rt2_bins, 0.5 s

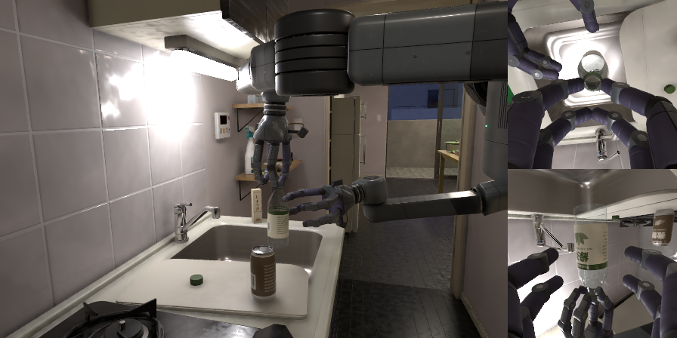R 535 -180 115, 75 64 -13, -65 76 0, 89, tips 22 -55 176, 22 53 176, -22 54 175, -22 -53 176. L 601 -145 202, 8 -1 -100, 15 99 0, 18, tips 22 18 176, 22 -19 175, -22 -9 171, -22 8 172. Camera 352 718 376, 32 -93 -15, -95 -32 -3

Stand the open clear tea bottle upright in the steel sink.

0 72 80 153 128 128 128 101 128 128 128 128 128 128 128 128 128 128 128 128 128 128 68 128 128 128 249 128 128 128 128 128 128 128 128 128 128 128 128
